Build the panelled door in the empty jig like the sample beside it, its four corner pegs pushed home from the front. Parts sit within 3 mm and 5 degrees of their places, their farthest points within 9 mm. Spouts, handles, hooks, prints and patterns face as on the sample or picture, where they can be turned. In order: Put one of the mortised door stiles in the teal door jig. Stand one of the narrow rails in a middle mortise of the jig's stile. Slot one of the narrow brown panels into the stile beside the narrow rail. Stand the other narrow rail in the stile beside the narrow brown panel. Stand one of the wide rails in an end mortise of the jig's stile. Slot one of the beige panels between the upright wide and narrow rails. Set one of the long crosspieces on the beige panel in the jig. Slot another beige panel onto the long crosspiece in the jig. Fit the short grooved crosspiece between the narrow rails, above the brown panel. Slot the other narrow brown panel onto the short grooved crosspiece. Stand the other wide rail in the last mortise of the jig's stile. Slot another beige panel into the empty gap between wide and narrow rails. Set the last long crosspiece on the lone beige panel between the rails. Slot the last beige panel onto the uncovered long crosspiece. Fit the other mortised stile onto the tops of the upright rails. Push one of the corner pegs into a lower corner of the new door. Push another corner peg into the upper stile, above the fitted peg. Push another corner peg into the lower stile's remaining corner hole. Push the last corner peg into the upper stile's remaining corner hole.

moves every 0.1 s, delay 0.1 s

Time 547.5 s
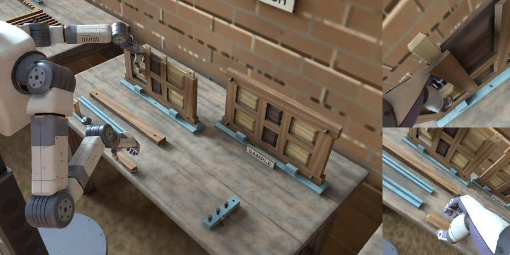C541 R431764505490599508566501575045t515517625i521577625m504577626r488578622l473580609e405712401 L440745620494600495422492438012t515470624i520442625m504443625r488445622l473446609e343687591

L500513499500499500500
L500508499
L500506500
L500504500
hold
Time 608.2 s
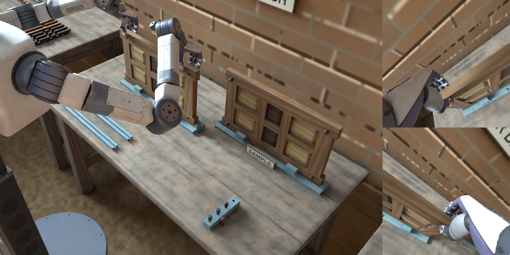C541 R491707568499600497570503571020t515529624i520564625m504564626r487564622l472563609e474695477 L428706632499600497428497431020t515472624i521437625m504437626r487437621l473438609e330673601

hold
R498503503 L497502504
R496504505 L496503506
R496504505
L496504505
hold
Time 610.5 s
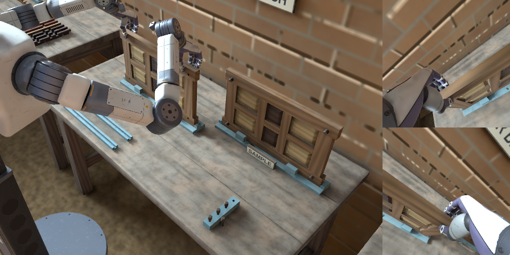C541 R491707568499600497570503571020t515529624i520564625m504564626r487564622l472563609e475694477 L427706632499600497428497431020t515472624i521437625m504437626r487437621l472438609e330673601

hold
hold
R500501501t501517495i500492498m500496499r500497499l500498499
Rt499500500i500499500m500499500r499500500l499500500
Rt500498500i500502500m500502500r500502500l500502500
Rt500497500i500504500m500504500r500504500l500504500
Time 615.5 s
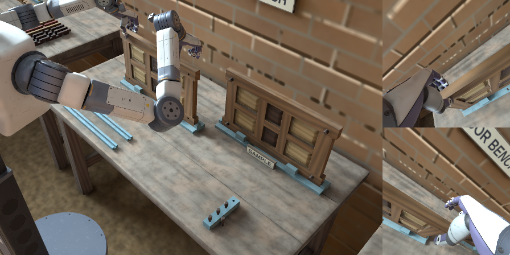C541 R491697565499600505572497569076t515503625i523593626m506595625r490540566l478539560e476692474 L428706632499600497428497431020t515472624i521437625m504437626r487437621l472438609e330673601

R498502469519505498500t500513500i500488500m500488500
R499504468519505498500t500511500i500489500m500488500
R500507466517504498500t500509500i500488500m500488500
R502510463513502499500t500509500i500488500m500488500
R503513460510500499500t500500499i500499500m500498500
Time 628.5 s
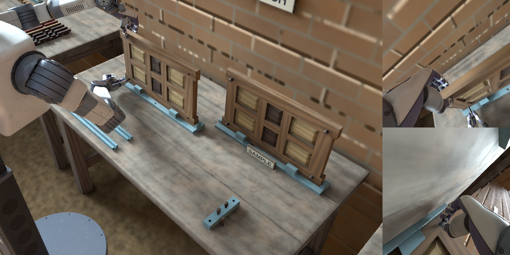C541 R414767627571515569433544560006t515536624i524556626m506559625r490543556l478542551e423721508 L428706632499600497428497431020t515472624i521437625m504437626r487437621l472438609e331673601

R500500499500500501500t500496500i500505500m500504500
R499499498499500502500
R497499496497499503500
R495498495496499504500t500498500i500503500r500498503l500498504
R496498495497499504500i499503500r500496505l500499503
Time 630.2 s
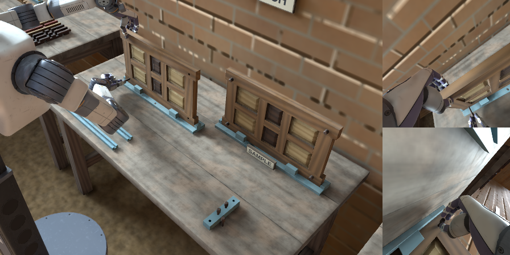C541 R412766625569523569430542557011t515534625i524560626m506560626r490541566l478539560e426720507 L428706632499600497428497431020t515472624i521437625m504437626r487437621l472438609e331673601

Rt500505500i500494500m500494500 Lt500481494i500507498m500503499
Ri500494500m500499500 Lt500482495i500506499
R501500500t501506498i499498499m500498498 Lt500483495r501501500l500503499
R502499500t501508497i499498498m499496497r500500498l500500498
R503499500r500500497
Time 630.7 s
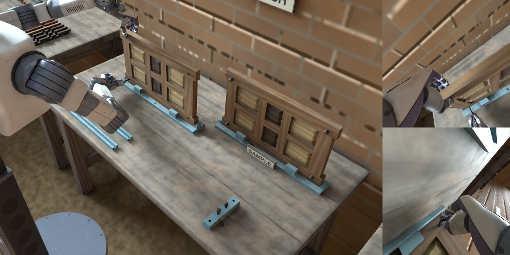C541 R412766625569523569430543557002t515538625i524553626m507557626r490541566l479539559e426720507 L428706632499600497428497431021t515473624i521437626m504437626r487437621l472438609e331673601

R504499501t501508498i499495499m500492498r500500497l500500497 Lt500484495i499506498l501502500
R505499502500500499500t500507498i499495499m500493498r500500497 Lt500484496m500503500
R508500504t500507498m500494498r500500497l500500498 L501502501
R511500506r500501498l500501498 Li500505499
R512500507 Lm500503499
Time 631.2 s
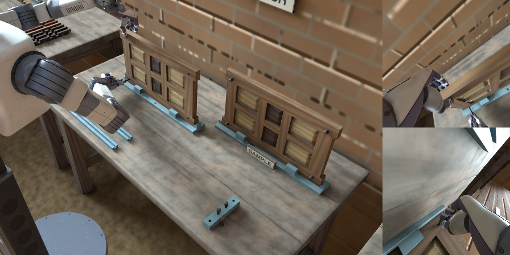C541 R412765625569523569429543556000t516541624i524553626m506555626r490541561l479539556e427720507 L428706632499600497428497430021t515473624i521437625m504436626r488436622l472438609e331673601

R514500509
R516500511
R515500510
R513500508
hold
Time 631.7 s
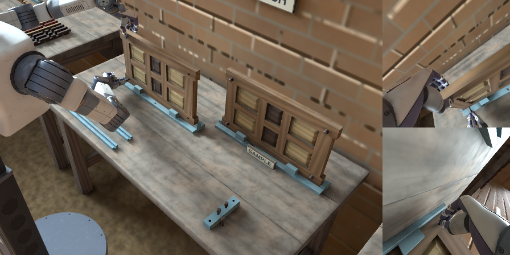C541 R414765627569523569429543556000t516541624i524553626m506555626r490541560l478540555e427719509 L428706632499600497428497431021t515473624i521436626m504436626r488436622l472438609e331673601

hold
hold
R512500506
R514500508501502499500 L502503502
R517500510
R519500511
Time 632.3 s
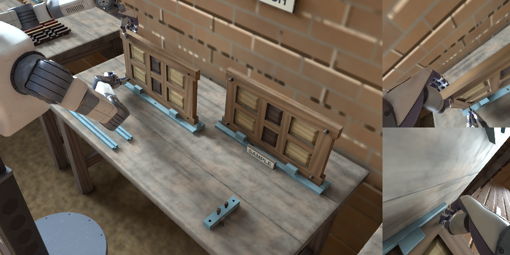C541 R415765628569523569429543557000t516541624i524553626m506556626r490541560l478540555e427718509 L428706632499600497428497430021t515473624i521436626m504436626r488436622l472438609e331673601

R521500512 L503503502
R522500512500502498500t500508497i499495498
R522500511 L503504503
R524500511t500506498r500500499
R524500511500502498500
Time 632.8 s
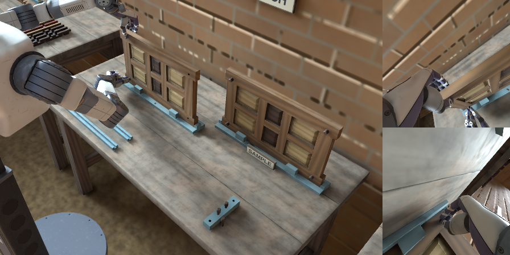C541 R417765630569522569430543557000t516542624i525554626m506556626r490541560l478540555e426717511 L428706632499600497428497430021t515473624i521436626m504436626r488436622l472438609e331673601

R523501511 Lt501484496i500506498r499502500
R518501508 L503504503
R513501505500501499500r500500501 L502503502
R509501503t500501500i498497499m500498499r500500502l500500501 L502502501
R505501501500500500500t499493500i499504499m500504499r500499504l501499504 L501502501
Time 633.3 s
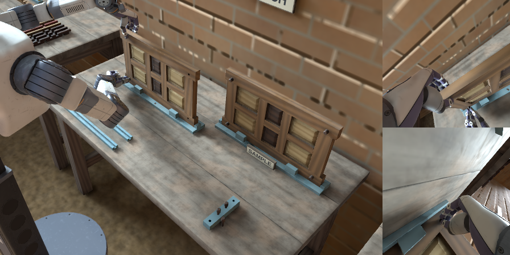C541 R417765630569523569430543556000t516542624i525555626m506555626r490541560l478540554e427717511 L428706632499600497428497431021t515473625i521437625m504436626r487437622l472438609e331673601

R501501499t499488501i500509500m500508500r500499505l500499504 L501501500
R498501497t499487501i500509500m501509500r500499504l500499504 L500501500
R493501495i500507500m501508500l500500502
R491500493t500497500i499503500m500503500
R493500494i499500500
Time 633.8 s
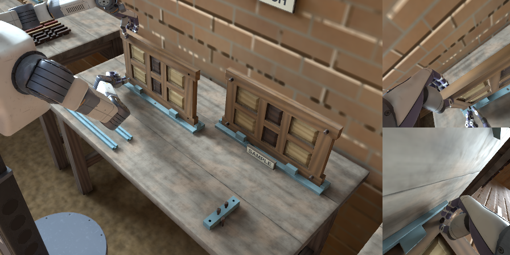C541 R416765628569522569430543557020t515529624i525564625m507565625r490540566l479539560e427718510 L428706632499600497428497431021t515473625i521437625m504436626r487437622l472438609e331673601

Rm500499500
Rm500499500
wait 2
Rt500501500 Li500505499r501503499
R499500500t500499500i500502500m500502500
R497499498
R493497493500500501500
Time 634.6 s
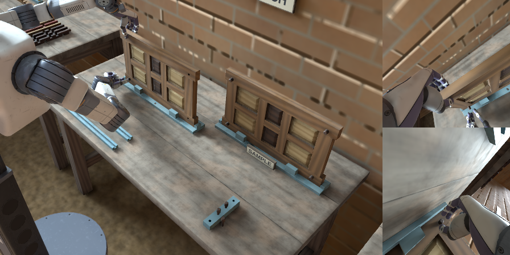C541 R415765627569522569430543557021t515529624i524565625m506565625r490540566l479539560e427719508 L428706632499600497428497431021t515473625i521437626m504436626r487437622l472438609e330673601

R489493485499501501500t500499500
R488490478499503502500
R497487472498507505500e512507481
R509485468497512509500
R518484465496515511500
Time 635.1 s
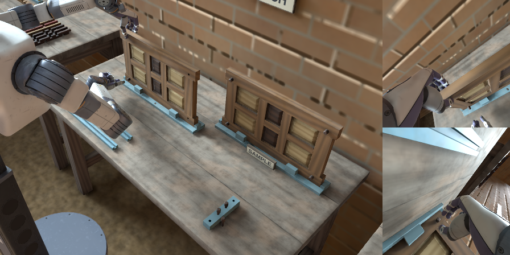C541 R412761617572527564431541560023t515528624i524566625m506566625r490540566l479539560e429722503 L428706632499600497428497431021t515473625i521437626m504436626r487437622l472438609e330673601

R522484464496517512500
R524483463496517512500
R525483464496517512500
R525484464495517512500
R526484464495518512500
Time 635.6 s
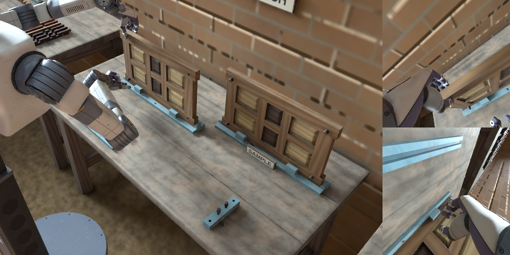C541 R423754599578546541442532575023t515528624i524566625m506566625r490540566l479539560e436725491 L428706632499600497428497431021t515473625i521437626m504436626r487437622l472438609e330673601

R525484463496518512500
R525485463496517512500
R526487461497516512500
R527489461497515512500
R529490459498515511500
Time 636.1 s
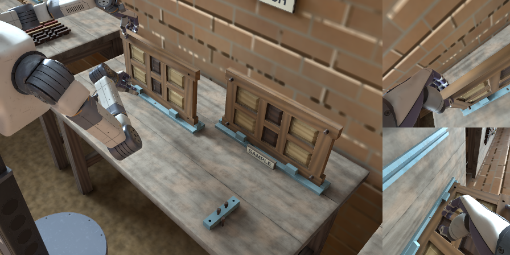C541 R435747579575565516458527587023t515528624i524566625m506566625r490540566l479539560e441726480 L428706632499600497428497431021t515473625i521437626m504436626r487437622l472438609e330673601

R529492459499514511500
R529494457499513511500
R529495456500513511500
R529496456500513511500
R530497455501512511500e515488455
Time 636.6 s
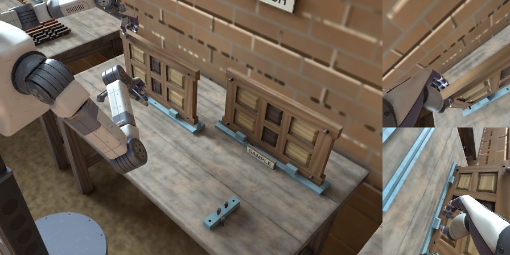C541 R449744558562578499474522594023t515528624i524566625m506566625r490540566l479539560e446725464 L428706632499600497428497431021t515473625i521437626m504436626r487437622l472438609e330673601

R530498454501511510500
R531499453502511510500
R531500452502511510500
R531501452503510510500
R532503450503510510500
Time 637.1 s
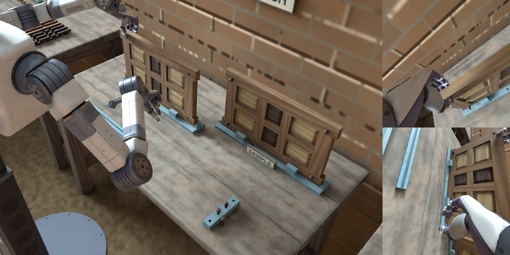C541 R464744535546588491489516598023t515528624i524566625m506566625r490540566l479539560e453717440 L428706632499600497428497431021t515473625i521437626m504436626r487437622l472438609e330673601

R532504450503510510500e498467444
R532505449504510509500e491467446 Lt502484496m501504499r500502499
R532505449504509509500e486469450
R532506449505509509500e481472455
R533506448505509509500e477477461
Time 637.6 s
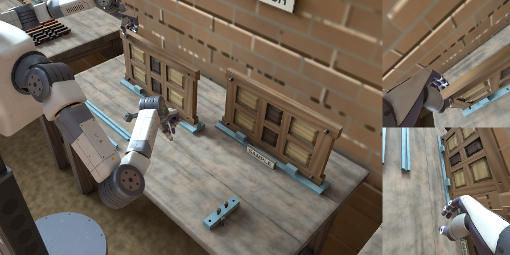C541 R479746510530595492502508600023t515528624i524566625m506566625r490540566l479539560e451701412 L428706632499600497428497431021t515473625i521437626m505437626r487437621l472438609e330673601

R534507447505509509500e475482467
R534507446505509509500
R534507446505509509500
R533508446505509509500
R533508446505509509500
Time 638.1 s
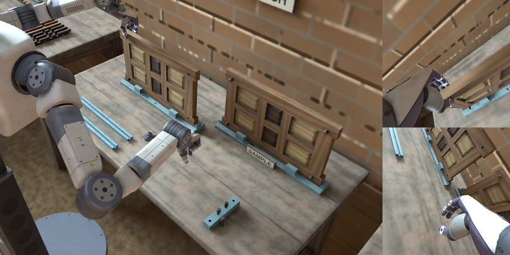C541 R495749485514599497516501599023t515528624i524566625m506566625r490540566l479539560e441692397 L428706632499600497428497431021t515473625i521437626m505437626r487437621l472438609e330673601

R533508446505509509500
R533508447505509508500
R532508447505509508500
R532508447505508509500
R532508449505508509500
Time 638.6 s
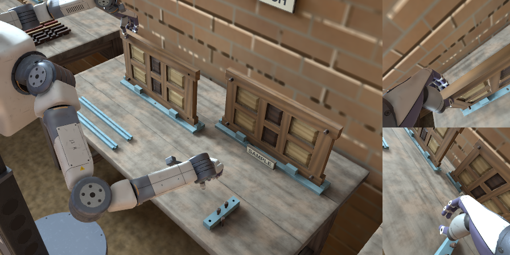C541 R510753459499600505532495595023t515528624i524566625m506566625r490540566l479539560e436693395 L428706632499600497428497431021t515473625i521437626m505437626r487437621l472438609e330673601

R528511456505507507500
R521515466503506505500
R512516480501503503500
R505514492
hold
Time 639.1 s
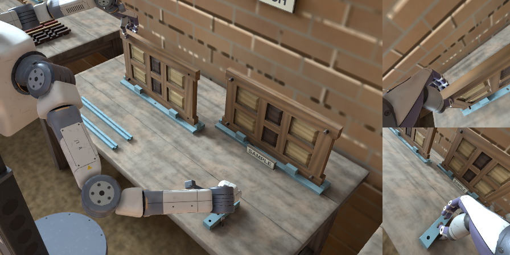C541 R521759442490599512540493591023t515528624i524566625m506566625r490540566l479539560e441696399 L428706632499600497428497431021t515473625i521437626m505437626r487437621l472438609e330673601

hold
hold
R500503500
R499506500500501500500
R499510499
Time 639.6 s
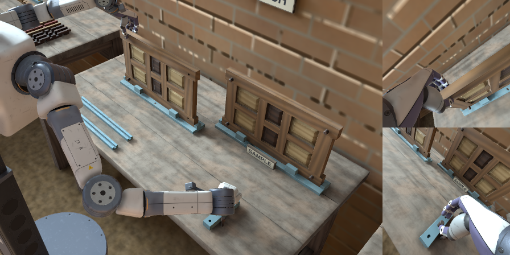C541 R521761442490599512540493591023t515528624i524566625m506566625r490540566l479539560e441696400 L428706632499600497428497431021t515473625i521437626m505437626r487437621l472438609e330673601

R498512499
R499511499
R499508500
R500504500
hold
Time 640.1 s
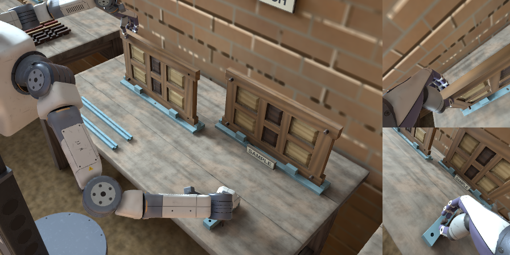C541 R520765442490599512541493591023t515528624i524566625m506565625r490540566l479539560e441699401 L428706632499600497428497431021t515473625i521437626m505437626r487437621l472438609e330673601

L501501500
Rt500505500i500495500m500496501
R501501500
Rt500505500i500495500m500496500
Rt500504500i500495500m500494500 Lt501484495r500501500l501503499
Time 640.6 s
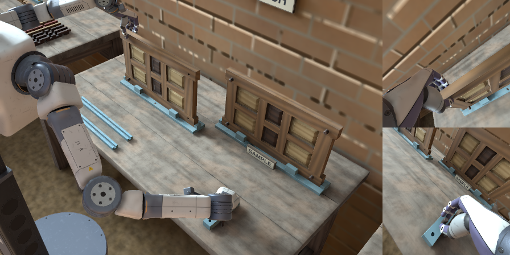C541 R520766442490599512541493591015t515532624i524562625m506562626r490540566l479539560e441699401 L428706632499600497428497431021t515473625i521437626m505437626r487437621l473438609e331673601

Rt500504500i500495500m500494500
Rt500504500i500494500m500495500
Rt500499500i500494500m500500499
Ri500494500 Ll500501500
Rt500506498i499499499m499495498
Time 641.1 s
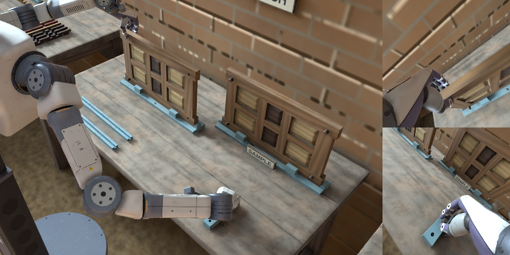C541 R520766442490599512541493591008t515533625i524554626m507558626r490540566l479539560e441699401 L428706632499600497428497431021t515473624i521437626m505437626r487437622l473438609e331673601

Rt501512497i498497498m499493498r500501498l500500498
Rt501513497i498497498m500493498r500500497l501500497
hold
Ri499495498m500493497r500500497l501501497
Rr500500497
